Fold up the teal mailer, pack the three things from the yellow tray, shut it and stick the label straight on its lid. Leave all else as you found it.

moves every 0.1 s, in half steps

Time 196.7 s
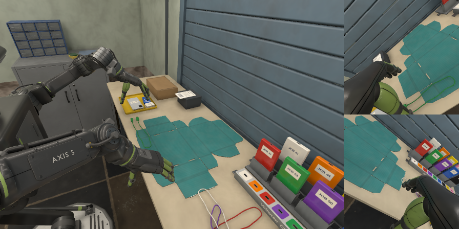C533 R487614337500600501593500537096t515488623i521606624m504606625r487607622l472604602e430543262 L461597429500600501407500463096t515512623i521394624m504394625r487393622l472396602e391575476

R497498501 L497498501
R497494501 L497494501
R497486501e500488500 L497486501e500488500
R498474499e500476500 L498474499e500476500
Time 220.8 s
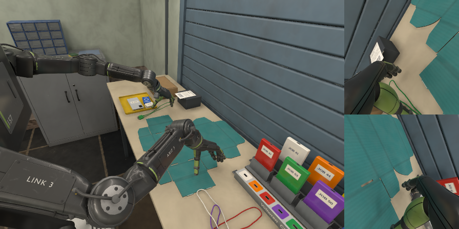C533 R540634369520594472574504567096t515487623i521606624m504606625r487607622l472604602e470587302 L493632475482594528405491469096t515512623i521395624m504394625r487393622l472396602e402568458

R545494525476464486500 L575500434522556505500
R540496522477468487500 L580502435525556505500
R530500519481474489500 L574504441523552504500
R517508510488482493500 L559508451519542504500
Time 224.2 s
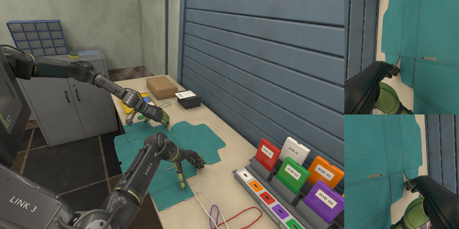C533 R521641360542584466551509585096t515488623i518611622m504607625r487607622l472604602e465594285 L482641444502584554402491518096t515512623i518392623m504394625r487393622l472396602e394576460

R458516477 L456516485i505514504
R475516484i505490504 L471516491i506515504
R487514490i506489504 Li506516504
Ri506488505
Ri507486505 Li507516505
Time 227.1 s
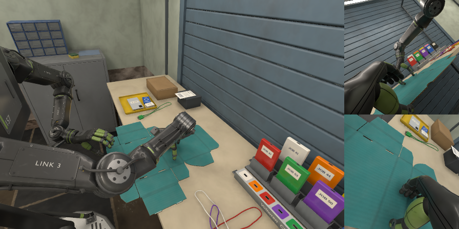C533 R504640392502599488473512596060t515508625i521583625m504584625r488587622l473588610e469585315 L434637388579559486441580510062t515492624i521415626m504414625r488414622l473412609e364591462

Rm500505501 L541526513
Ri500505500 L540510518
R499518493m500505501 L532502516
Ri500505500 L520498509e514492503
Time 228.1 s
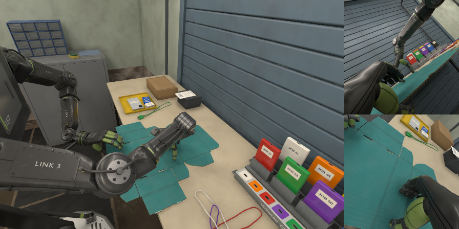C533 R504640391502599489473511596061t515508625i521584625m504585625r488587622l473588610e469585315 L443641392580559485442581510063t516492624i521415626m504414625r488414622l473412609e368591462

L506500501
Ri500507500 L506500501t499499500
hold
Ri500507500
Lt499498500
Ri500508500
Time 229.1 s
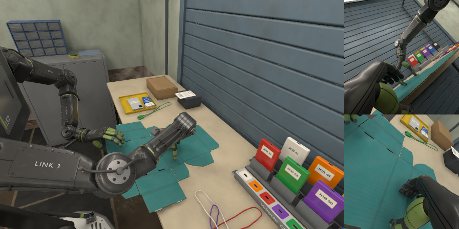C533 R505640391502599489473511596062t515508625i521585626m504586625r488587622l473588610e469585315 L444636392580558485443582510062t514492624i521415626m504414625r488414622l473412609e368589463

L513422505t500499500e494460524
Ri500508499 L518414505e498456524
L525412509e496454523
L530414512e498456520
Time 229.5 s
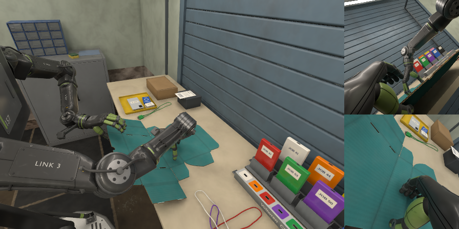C533 R505640391502599489473511596062t515508625i521585625m504586625r488587622l473588610e469585315 L448616394580558485443581511062t514492624i521415626m504414625r488414622l473412609e367580468

L537418516e504456518
Ri499508500 L544424520e507456516
Rm499506502 L547432522e509458512
L546440521t501497500e510462510
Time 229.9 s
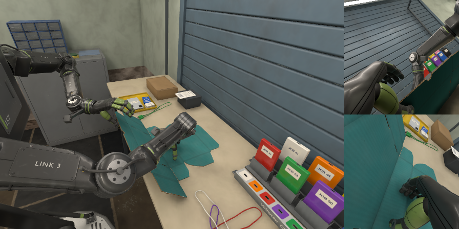C533 R505640391502599489473511596062t515508625i521586625m504586625r488587622l473588610e469585315 L458601398580558484443581511064t514493624i521415626m504414625r488414622l473412609e368570472

L534458517e508474507
Ri499508500 L520476509e505486503
L502498501t500496500
L483518493
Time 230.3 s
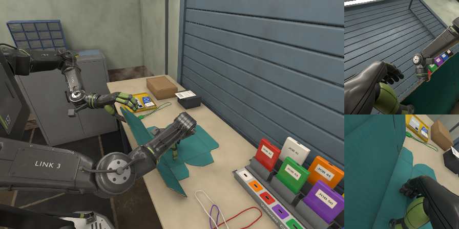C533 R505640391502599489473511596063t515508625i521586625m504586625r488587622l473588610e469585315 L460598400580558484443581511063t516492624i521415626m504414625r488414622l473412609e369567472

L466542483
L453560478t499497500e490538490
Rm499505502 L451572477e493542487
L457578478e495546484
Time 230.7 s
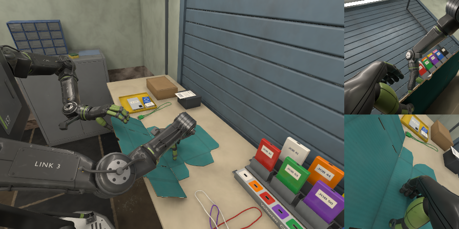C533 R505640391502599489473511596062t515508625i521586625m504585625r488587622l473588610e469585315 L450611395580558485443582511060t515490624i521415626m504414625r488414622l473412609e367574470

L466582483t499499500e497546480
L471586486t499500500e500544479
L478588490t500501500e505544478
Ri500506499m499506501 L484588491t500502500e509544475
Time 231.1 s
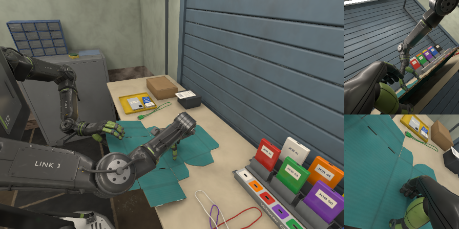C533 R505640391502599489473511596062t515508625i521587626m504585625r488587622l473588610e469585315 L445630393580557484444582511060t515490624i521415626m504414625r488414622l473412609e367584466

L490574494e508536477
L492556498
Ri500505500 L496532500
Rm498507502 L500510500
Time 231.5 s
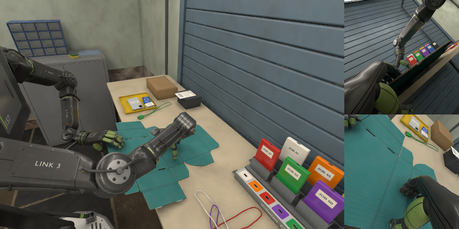C533 R505640391502599489473511596063t515508625i521587625m504585625r488587622l473588610e469585315 L443640392580557484444582511062t515491624i521415626m504414625r488414622l473412609e368591462

Ri501504501
hold
Ri501501500m499503501r500498500l500499500
R497514494t500503500i500498500m500496501r500495500l500496500
R493504492i500496500m500495500r500495500
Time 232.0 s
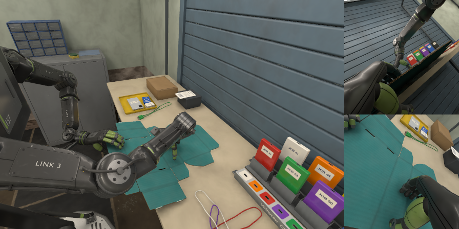C533 R504640392502599489473511596060t515510625i521586626m503585625r488583622l473584610e469585315 L444640392580558484443582511062t515491624i521415626m504414625r488414622l473412609e368591462

R486488488i500495500l500497499
R477470480t500503500m501497500
R462462465t500505500m501498500
R445470447t501520497i500491499m500494499
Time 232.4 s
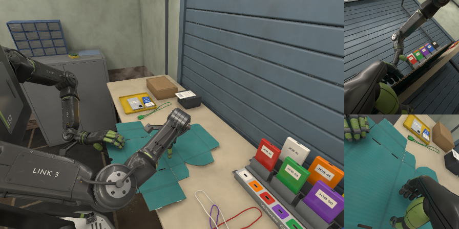C533 R498635386503599486474514595051t515515625i521581625m504580625r488581622l473582609e470587308 L444640392580558484443582511062t515491624i521415626m504414625r488414622l473412609e368591462

R442492445t500500499i500499500m500499500
R448514453m500502500
R464528471m500503500
R482532488
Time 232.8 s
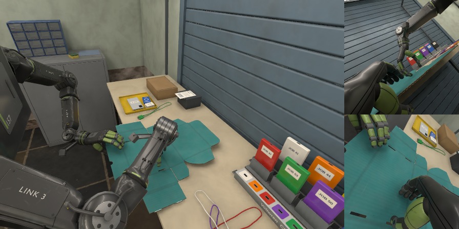C533 R489638378503599486474514596051t515514624i521580625m504580625r488581622l473583609e467592294 L444640392580558484443582511062t515491624i521415626m504414625r488414622l473412609e368591462

R491530495 L503488499
R497526498e497504501 L506472497502496505500
R497526496 L515454497502490513500
R499530493i500504501 L524444493503484520500
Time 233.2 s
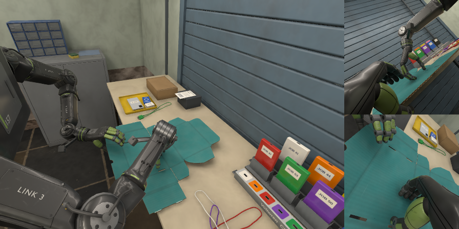C533 R488640379502599489474511596049t515513624i521575624m504579624r488581622l473583609e467593294 L445634392577563489437578508066t515495624i521415626m504414625r488414622l473412609e368589463

Ri500506501m500502501 L537444495503480524500e530486503
Ri500508501 L548448499503480527500e548484499
Ri500509502m500503502 L556458506502480526500t501494501e555484496
Ri500510502m500504502 L563468510500480525500t501490501e558484491
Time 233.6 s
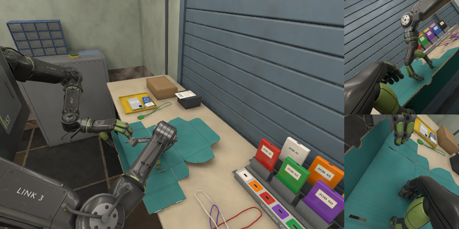C533 R488640379502599490474511596049t515513624i521576625m504579625r488581622l473583609e466593294 L454626393563577500423563498072t514502624i521415626m504414625r488414622l473412609e376586463

Ri501511502m500504502 L567480512500482525500t502487501e560484487
R497530489i501511501 L567492515499482522500t502484501e559484485
Ri501511501m500504502 L566504516497482521500t502482500
Ri501512501 L564516517497482521500t502482500
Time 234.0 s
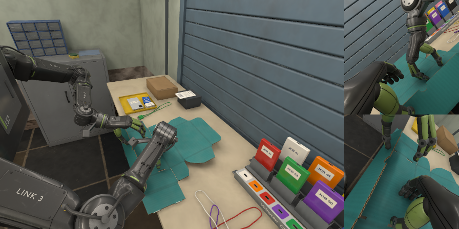C533 R489640379503599490474510596051t515513624i521577625m504580625r488581622l473583609e466593294 L466626396548588506413548487065t515494624i521415626m504414625r488414622l473412609e388583460

Ri501512501 L551520515499484518500
Ri501513500 L535520511499488513500t501488499
R495530493 L526520510498490508500
Ri501513500 L524522511500492504500t502487500
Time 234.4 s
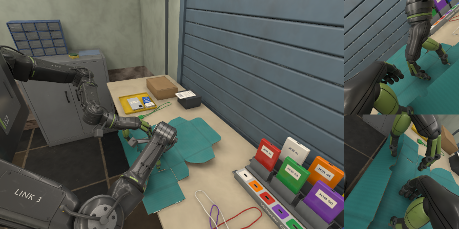C533 R489640378503599490474510596052t515513624i521579625m504582625r488581622l473583609e466593293 L471629397537592508410538480066t513495624i521415626m504414625r488414622l473412609e394582456

L519522511t503485500
Rm500501501
Rm501501501 Lt505483500
Ri502512500 Lt506482500
Lt506481500
Rm501500502
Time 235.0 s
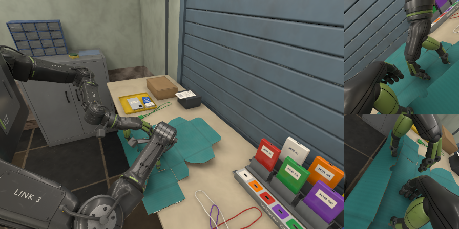C533 R489640378503599490474510596053t515513624i521580625m504582625r488581622l473583609e466593294 L472629397535593508409536479066t513496624i521415626m504414625r488414622l473412609e396582456

L502508508501502489500t507480500
L486496504504508481500t507479500e476502514
Ri501513501m501500502 L468486496503514474500t506480500e463502521
L452480487504518472500t504486500i500498500m500499500r500499500l500499500
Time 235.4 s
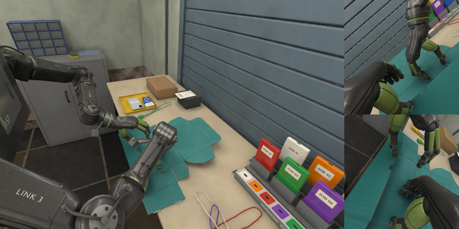C533 R489640379503600490474510596052t515513624i522579625m504580625r488581622l473583609e466593293 L468627397544589507412545485052t519482625i521415626m504414625r488414622l473412609e392582459

L453492478501508489500t501495500
L468512471497492514500t500502500
Rm500501501 L484536466494482531500t498507500
L493556467495480534500t497509500e545530452
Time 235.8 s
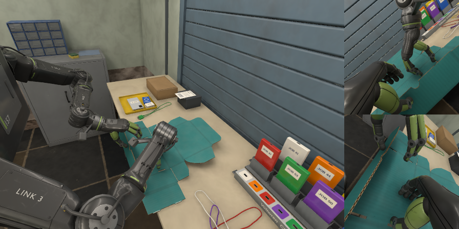C533 R489640379503600490474510596052t515513624i522579626m504581626r488581622l473583609e466593293 L460629391538592507410539482052t519480625i521413626m504413625r488413622l472411609e392587455

Ri500514499 L498564474496486523500t497509500e529528461
L502562485t497508500e507526474
Ri500514499 L500550496t498507500
Rm500500501 L498536499500500500500
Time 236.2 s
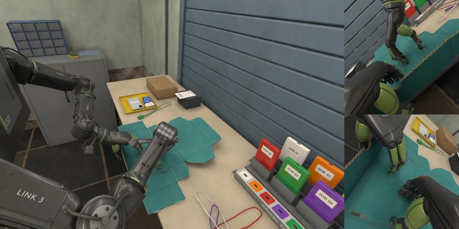C533 R489640379502600490474510596052t515513624i522580625m504581625r488581622l473583609e466593293 L460642387528596508408529475062t516491625i521413626m504413625r488413622l472411609e395592449

L497526501
Ri499514500m500500501 L497522501
L499522502
Ri500514500 Li500501500m501501502
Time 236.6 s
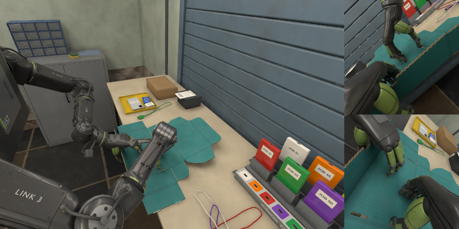C533 R489640378503599490474510596053t515513624i521580625m504581625r488581622l473583609e466593294 L460644387531595508409532475065t515493625i521412626m503412624r488413622l473411609e394594448

hold
Li500502500
L499520502m501501503
R495520493m501499501 L499522502
R495506493 L499526502m501501503
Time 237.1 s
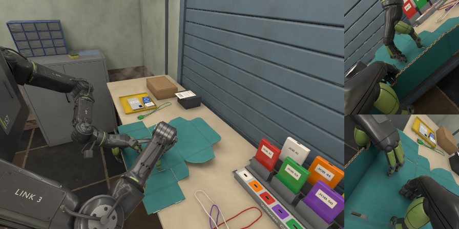C533 R488640378503599490474511596053t515513624i520581625m504581625r488581622l473583609e466593293 L460644387532594509409533475065t515493625i521413626m503413624r488413622l473411609e394594448

R495484493491502500500 L499528502
R498458492495506502500m500499500 Li501501500
R512442491498522503500i501494500m500500499 Lm502500504
R526446487501542507500i500488500
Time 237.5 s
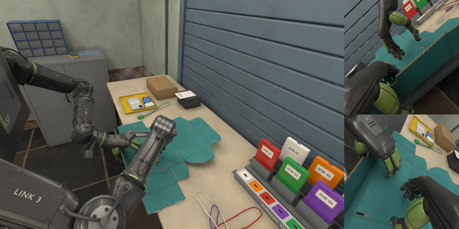C533 R488633376500599487481513597058t515513624i521592625m504580626r488581622l473583609e468591291 L460644387533594509409534475064t515493625i521413625m504413624r488413622l473411609e394595448

R536454481504560509500i500489500
R543458480505570512500
R546458480505574512500
R545458481505574512500i500499500 Li500500499m501500504
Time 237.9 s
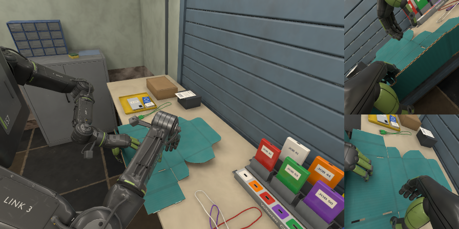C533 R496623372487599494529510595053t515513624i521581625m504580625r488581622l473583609e468589285 L460644387533594509409534475064t515493625i522414625m504414624r488413622l473411609e394595448

R547464478506576510500
R550470480506576506500 Li499500500m501499505
R554482482503576502500 Li499499501
R557492484502576497500 Lm502499504
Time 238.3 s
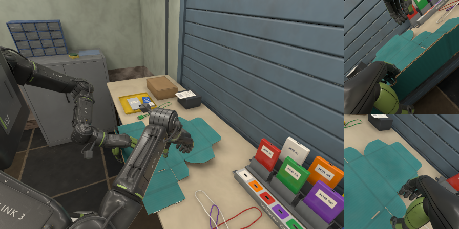C533 R506616368483598507576508564052t515513624i521581625m504580625r488581622l473583609e468589282 L460644387533594509409534475064t515493625i521413625m504414625r488413622l473411609e394595448

R562498484501576494500
R563500485501576494500
R562500484501576494500 Lm502498504
R561500486500574496500 Lm502498503
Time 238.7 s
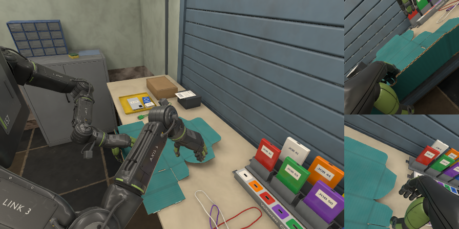C533 R518615365492599515598505520052t515513624i521581625m504580625r488581622l473583609e468590287 L460644387533594509409534475064t515493625i521413626m504414625r488413622l473411609e394595448

R558504494510568508500e508496548
R554512502522562519500e506494547
R548520508532554529500 Lm502498503
R545522514540548536500
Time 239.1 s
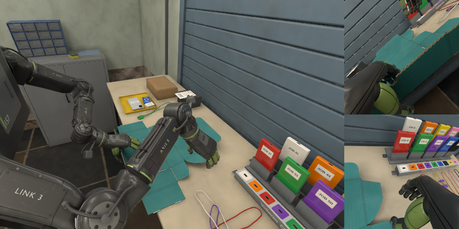C533 R531617365492594533593519468052t515513624i521581625m504580625r488581622l473583609e469590297 L460644387533594509409534475064t515493625i521413626m504414625r488413622l473411609e394594447

R542524514544548540500 Lm502497503
R541526513544548540500
R538528514543546538500
R537530516541542534500
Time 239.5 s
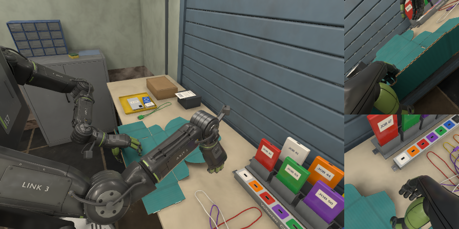C533 R539622369484573566566558452052t515513624i521581625m504580625r488581622l473583609e469588306 L460644387533594509409534475065t515493625i521413626m504413625r488413622l473411609e394594447

R524540514528530525500
R510550515516518513500
R501548514
R499540511
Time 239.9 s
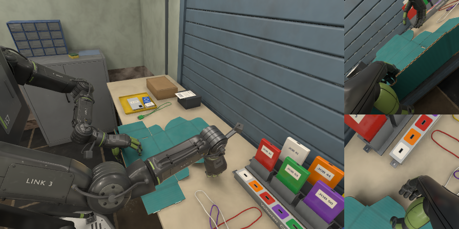C533 R542631373487560579550572453052t515513624i521581625m504580625r488581622l473583609e468588311 L460644387533594509409534475065t515493625i521413626m504413625r488413622l473411609e394595447

R499524506
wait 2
Lm501497504
hold
R503502499
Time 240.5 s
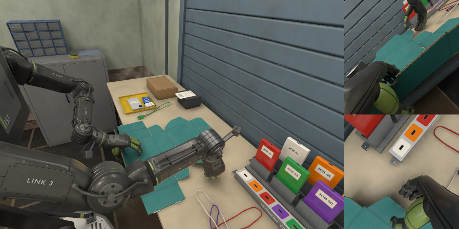C533 R542634374487561578550572452052t515513624i521581625m504580625r488581622l473583609e468589311 L460644387533594509409534475065t515493625i521413626m504413625r488413622l473411609e394595447

R502502501
R499500511
R496496523499502502500 Lm502496503
R494494536
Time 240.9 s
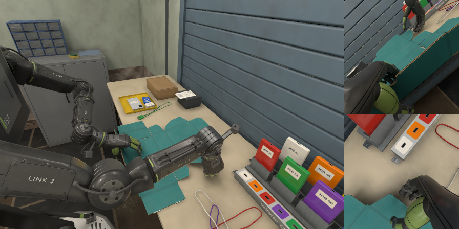C533 R541633377488561578550572452052t515513624i521581625m504580625r488581622l473583609e468588313 L460644387533594509409534475065t515493625i521413626m504413625r488413622l473411609e394595447

R489494544
R485494544501500498500
R482486536504500497500
R478464520511496492500
